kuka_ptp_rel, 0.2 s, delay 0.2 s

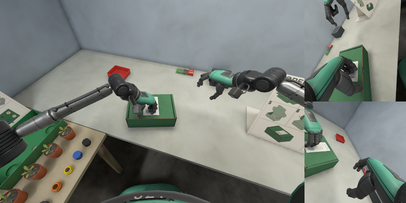R joints 10 72 -15 118 66 -40 5, 488 -267 186, 22 11 -97, 85 46 25, 63, tips 15 8 124, 24 86 126, 6 86 125, -10 41 66, -22 39 60. L joints 53 34 -67 103 60 -64 -3, 436 4 99, -5 8 -100, -44 89 10, 41, tips 15 -18 124, 21 -74 125, 4 -74 125, -13 -76 122, -27 -78 109. Torso joints 304. Base. Head -3 46. Camera 108 -4 576, 64 -4 -76, -5 -100 0

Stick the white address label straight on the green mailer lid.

R: PTP_REL {A1 -0.13, A2 0.15, A3 0.12, A4 0.09, A5 0.06, A6 0.08, A7 0.06}
R: GRIP(62.8)
L: PTP_REL {A1 2.00, A2 -2.77, A3 -1.10, A4 -2.01, A5 -0.08, A6 -0.46, A7 1.20}
L: GRIP(42.5)
